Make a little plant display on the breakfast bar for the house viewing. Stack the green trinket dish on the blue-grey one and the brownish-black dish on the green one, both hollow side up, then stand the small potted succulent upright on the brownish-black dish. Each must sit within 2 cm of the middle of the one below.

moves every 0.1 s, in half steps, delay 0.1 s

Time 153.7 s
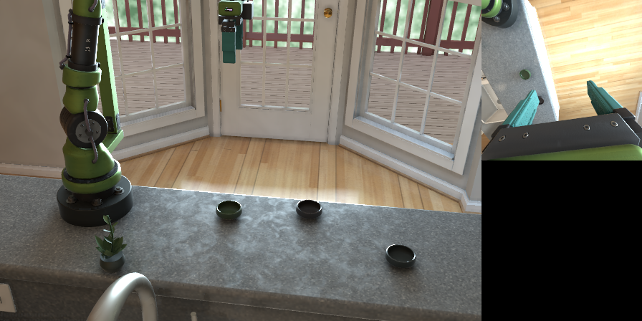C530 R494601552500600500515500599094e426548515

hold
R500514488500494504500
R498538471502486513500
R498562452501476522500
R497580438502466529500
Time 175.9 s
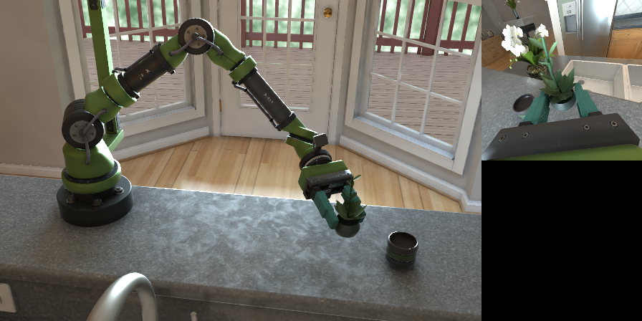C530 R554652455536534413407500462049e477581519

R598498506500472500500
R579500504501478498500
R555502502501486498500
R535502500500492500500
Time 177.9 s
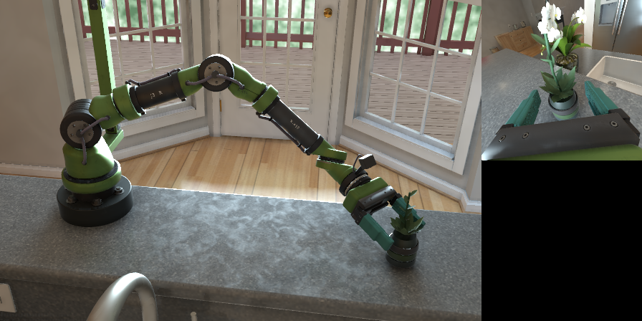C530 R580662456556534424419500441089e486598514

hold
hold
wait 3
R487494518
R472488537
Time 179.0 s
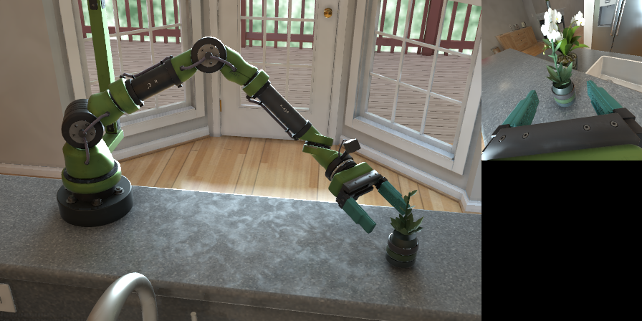C530 R572657467556534424420500440094e481588521

R471444538
R481456524
R493476512
R499492502
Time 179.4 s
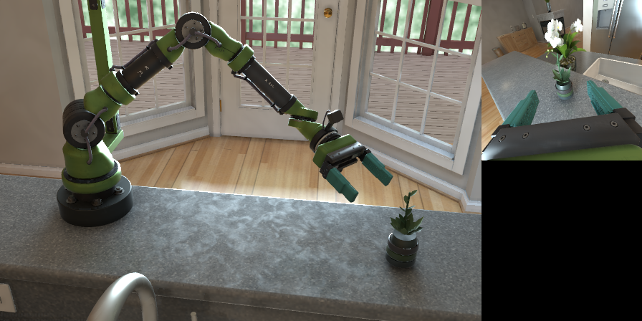C530 R566645477556534424420500441094e473577525

hold
hold
hold
hold
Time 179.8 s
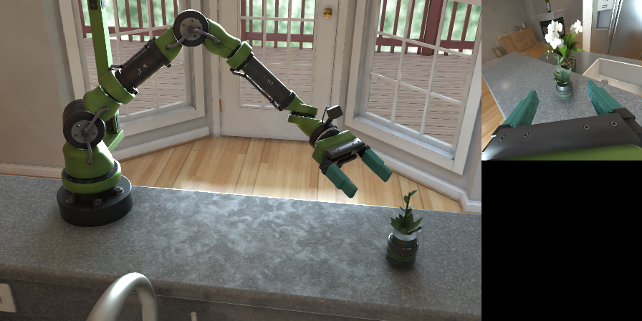C530 R566645477556534424419500441094e473577525

hold
hold
hold
hold
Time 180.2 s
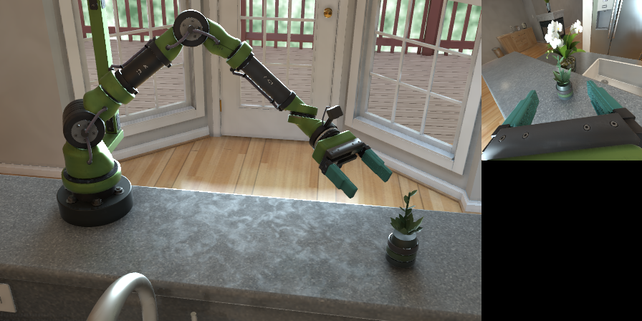C530 R566645477556534424419500441094e473577525

hold
hold
hold
hold
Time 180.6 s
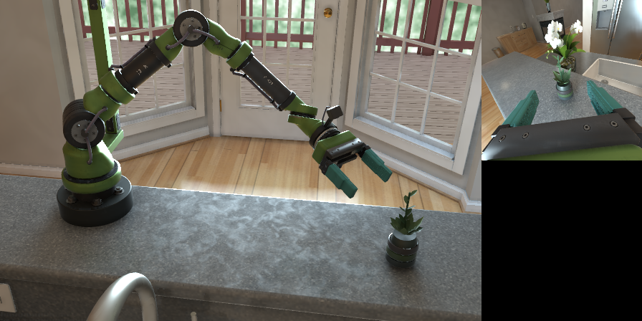C530 R566645477556534424419500441094e473577525

done
